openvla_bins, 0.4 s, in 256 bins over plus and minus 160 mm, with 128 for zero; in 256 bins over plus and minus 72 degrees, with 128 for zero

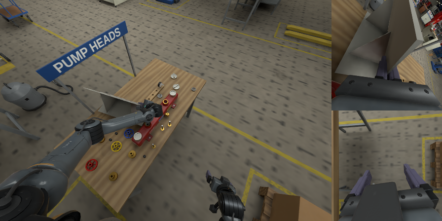R 278 363 640, 20 7 98, 91 36 -21, 94. L -191 -44 887, -65 -22 72, 30 -95 -2, 7. Base. Head 25 60. Camera 1745, 0 -51 -86

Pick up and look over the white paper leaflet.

128 128 128 128 128 128 255 129 135 135 128 127 126 0 128 128 128 128 128
